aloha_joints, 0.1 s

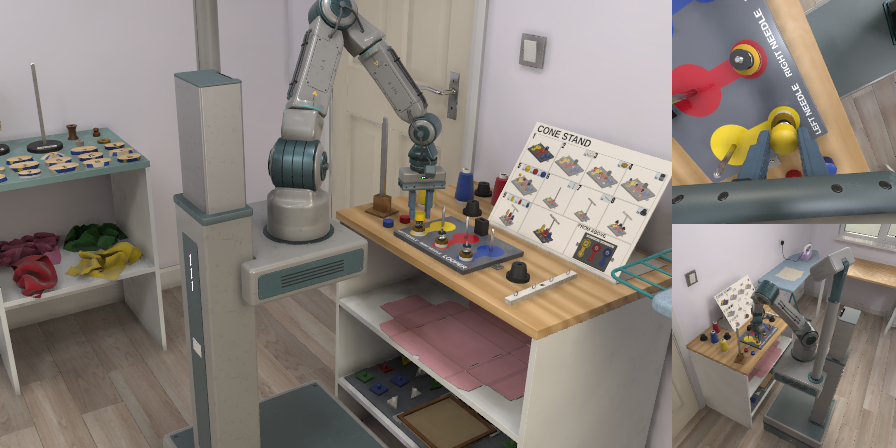R joints -47 36 -58 135 55 38 60, 411 -13 828, 0 1 -100, -92 39 0, 29. Torso joints 466. Base. Camera -706 -1329 1524, 50 77 -39, 84 -54 1
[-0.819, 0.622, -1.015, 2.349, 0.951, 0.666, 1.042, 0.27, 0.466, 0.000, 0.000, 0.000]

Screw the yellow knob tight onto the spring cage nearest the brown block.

[-0.883, 0.703, -1.110, 2.344, 1.036, 0.746, 1.485, 0.01, 0.466, 0.000, 0.000, 0.000]
